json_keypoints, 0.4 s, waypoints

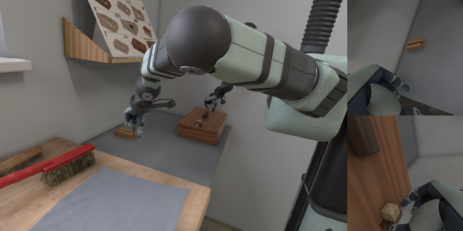R 408 -533 917, -6 -50 -86, 100 -3 -6, 21, tips 13 16 104, 13 63 105, 5 37 62, -8 34 56. L 526 165 971, 1 0 -100, -82 58 -1, 20, tips 13 -17 104, 13 -62 105, 5 -36 62, -8 -34 56. Base. Camera 192 710 1259, 33 -89 -32, -92 -38 10
{"right": {"points": [416.2, -473.4, 1021.2, 388.0, -532.6, 918.7, 428.9, -533.8, 916.3], "thumb": [12.7, 16.2, 104.4], "index": [12.7, 62.8, 105.1], "middle": [4.9, 36.7, 62.0], "ring": [-8.3, 33.5, 55.6]}, "left": {"points": [525.5, 165.6, 1091.2, 510.0, 176.6, 971.1, 542.6, 153.6, 971.4], "thumb": [12.7, -16.8, 104.5], "index": [12.6, -62.3, 105.3], "middle": [5.4, -36.3, 62.3], "ring": [-8.3, -33.9, 55.7]}, "base": [0.0, 0.0, 0.000]}

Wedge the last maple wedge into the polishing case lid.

{"right": {"points": [473.6, -397.5, 1117.9, 448.9, -427.7, 1002.6, 489.9, -428.0, 1001.2], "thumb": [12.3, 15.5, 104.7], "index": [12.7, 62.5, 105.1], "middle": [4.9, 36.8, 62.2], "ring": [-8.3, 33.5, 55.7]}, "left": {"points": [525.0, 166.7, 1091.5, 509.5, 177.4, 971.3, 542.0, 154.4, 971.6], "thumb": [12.7, -16.5, 104.6], "index": [12.1, -62.9, 105.3], "middle": [5.4, -36.6, 61.7], "ring": [-8.3, -33.9, 55.8]}, "base": [-0.2, 0.1, 0.000]}
